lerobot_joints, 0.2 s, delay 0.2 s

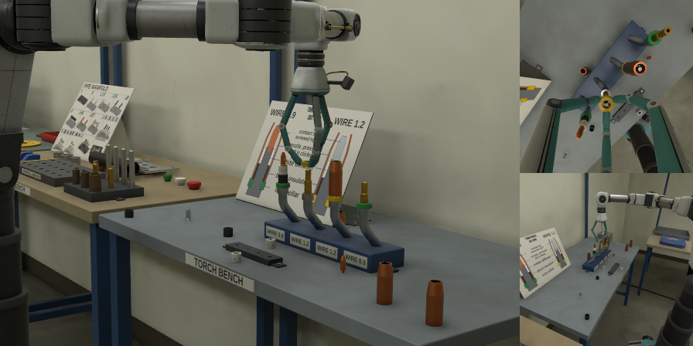R joints 90 58 -91 80 -90 90 22, 570 -355 198, -1 -1 -100, -100 0 1, 26, tips 0 -19 198, 17 10 199, -17 10 199. Torso joints 430. Base. Camera -818 -1569 482, 70 69 -17, 70 -71 1
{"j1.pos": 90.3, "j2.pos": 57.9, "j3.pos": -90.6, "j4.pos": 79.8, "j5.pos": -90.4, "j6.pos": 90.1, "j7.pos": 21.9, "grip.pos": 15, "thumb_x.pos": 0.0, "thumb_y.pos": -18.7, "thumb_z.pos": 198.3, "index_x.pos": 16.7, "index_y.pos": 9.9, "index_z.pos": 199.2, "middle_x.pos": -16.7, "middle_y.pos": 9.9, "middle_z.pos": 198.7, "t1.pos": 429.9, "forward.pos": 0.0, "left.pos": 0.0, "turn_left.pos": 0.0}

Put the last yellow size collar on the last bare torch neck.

{"j1.pos": 87.7, "j2.pos": 57.1, "j3.pos": -91.3, "j4.pos": 78.8, "j5.pos": -91.3, "j6.pos": 87.8, "j7.pos": 21.8, "grip.pos": 6, "thumb_x.pos": 0.0, "thumb_y.pos": -5.6, "thumb_z.pos": 194.3, "index_x.pos": -3.0, "index_y.pos": -2.5, "index_z.pos": 191.6, "middle_x.pos": 3.1, "middle_y.pos": -1.2, "middle_z.pos": 190.8, "t1.pos": 429.9, "forward.pos": 0.0, "left.pos": 0.0, "turn_left.pos": 0.0}
